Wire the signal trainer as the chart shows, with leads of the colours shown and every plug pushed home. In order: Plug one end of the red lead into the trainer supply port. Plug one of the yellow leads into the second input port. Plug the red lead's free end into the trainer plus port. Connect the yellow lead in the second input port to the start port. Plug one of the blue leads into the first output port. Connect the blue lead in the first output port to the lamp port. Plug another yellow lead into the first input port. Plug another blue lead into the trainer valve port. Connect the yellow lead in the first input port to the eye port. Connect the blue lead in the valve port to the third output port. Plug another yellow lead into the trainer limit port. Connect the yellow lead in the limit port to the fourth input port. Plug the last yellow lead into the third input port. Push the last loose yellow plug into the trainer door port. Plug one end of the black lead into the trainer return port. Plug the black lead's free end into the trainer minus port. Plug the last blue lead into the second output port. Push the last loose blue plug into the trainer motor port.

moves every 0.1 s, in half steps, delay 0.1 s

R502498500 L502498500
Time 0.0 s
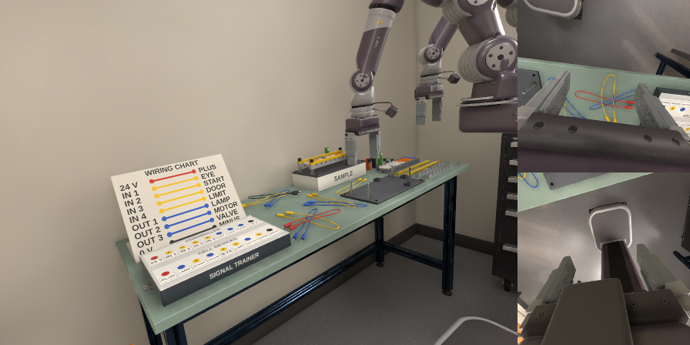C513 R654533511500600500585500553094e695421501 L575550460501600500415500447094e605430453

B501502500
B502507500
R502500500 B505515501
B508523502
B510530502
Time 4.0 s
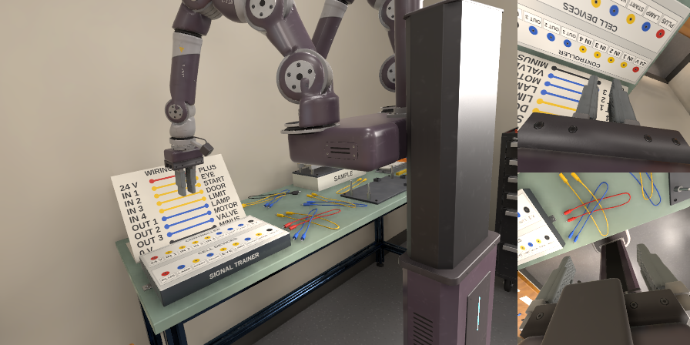C513 R552530495499600499593501537094e586415473 L440556448484598512435499424020e477437428

R595486569502524498500 L482514604518470516500
R595486569502524498500 L490514603517470514500
R595488567504524496500 L498516605517466514500
R595486569504524496500 L504518608517462514500
R595486569502524496500 L516520607515458515500
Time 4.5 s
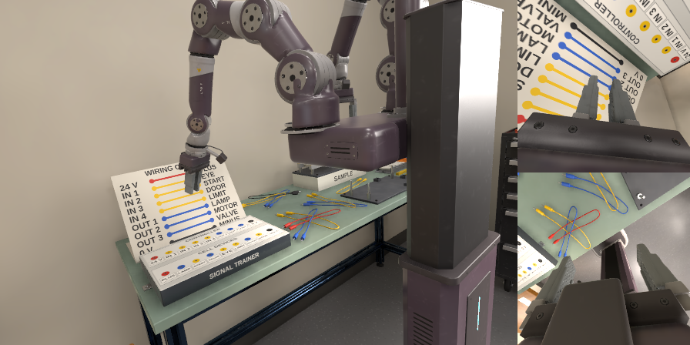C513 R576527514499600499599501515094e596414476 L437562475466592518461504408020e479445446

R595486569502524498500 L532522601513456515500
R597486571502524498500 L552520588511454515500
R601486573502526496500 L569516574509452513500
R599486569502524496500 L581510555507452511500
R588486564502522496500 L590506538503454510500
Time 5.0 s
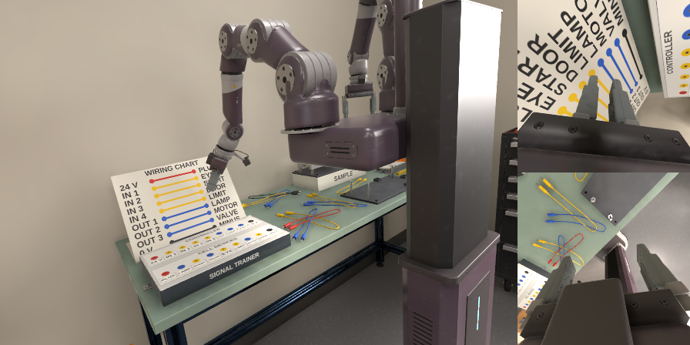C513 R599524531499600499600501494094e602415483 L449567496451587508499509400020e490453465

R567490546502516496500 L600502521501458506500
R543492528502510496500 L607504506496460504500
R521494512502506498500 L610508490494460505500
L607512480494464505500
R500498498 L600518475492470503500
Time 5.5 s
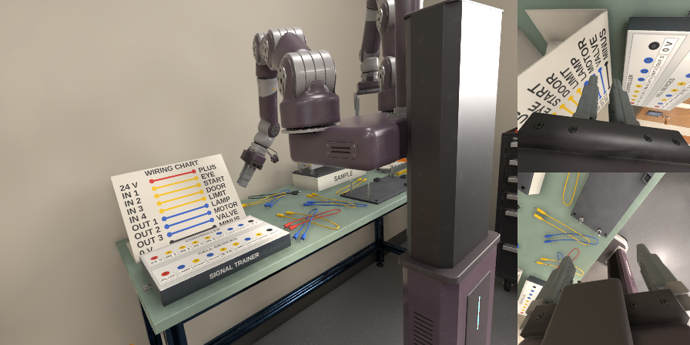C513 R612522541499600499599501483094e607417490 L480569499446582484540509409020e516459479

L596524471490472503500
L593534465490474503500
L591542463490476501500
L585548462490478501500
L575552463490480501500
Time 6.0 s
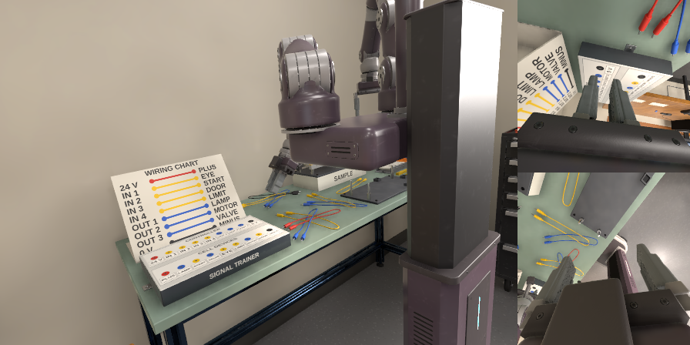C513 R612522541500600500599500483094e606417490 L503577491448579466558503419020e530467482

L552556473494486499500
L529558483498492498500
L511550491
L502536496
L498518498
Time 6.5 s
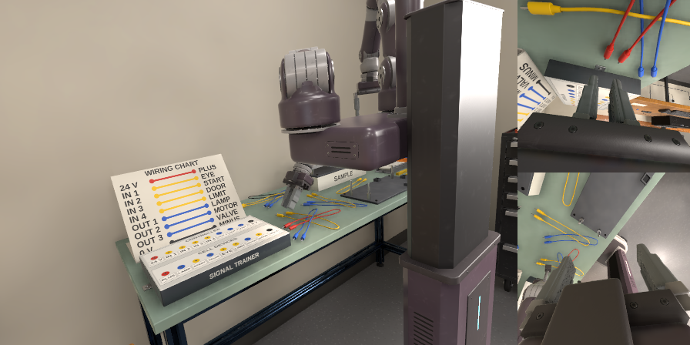C513 R612522541500600500599500483094e606417490 L514591486451576458566500425020e538483484

hold
hold
hold
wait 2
R497496494
L500498496
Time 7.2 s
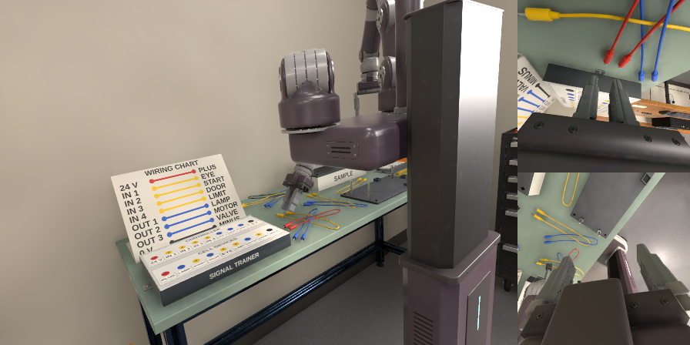C513 R611522541500600500599500483094e606417490 L513593486451577458565500424020e538485485

hold
hold
hold
L497516494502504496500
L495534490505510493500
L495542490507510493500
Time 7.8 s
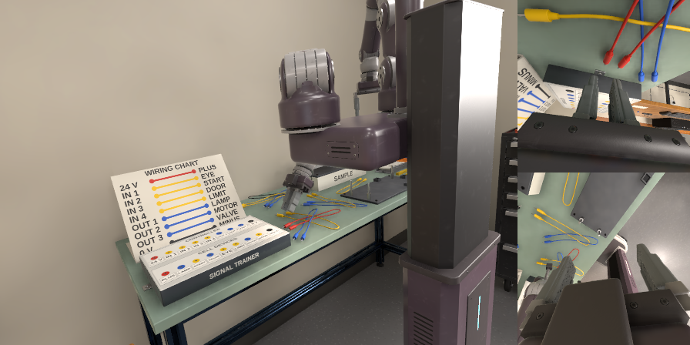C513 R611522541500600500599500483094e606417489 L513594486452577459565500424020e538485485

L497540492505508493500
L497532494504506496500
L500520496
L500508498
L500502498
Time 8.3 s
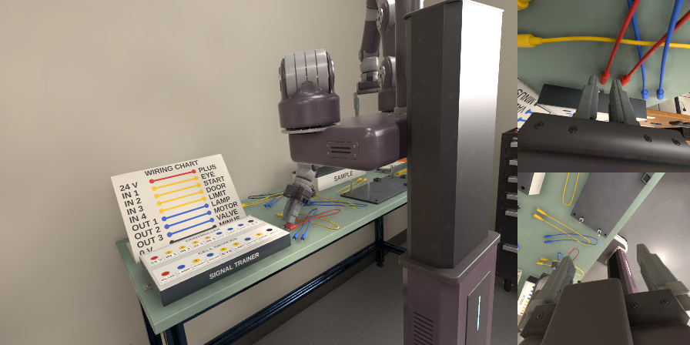C513 R611522541500600500599500483094e606417489 L513604485453581465559500420020e537491484

hold
hold
L500504496
L500508496
L500506498
L500504498500500500480
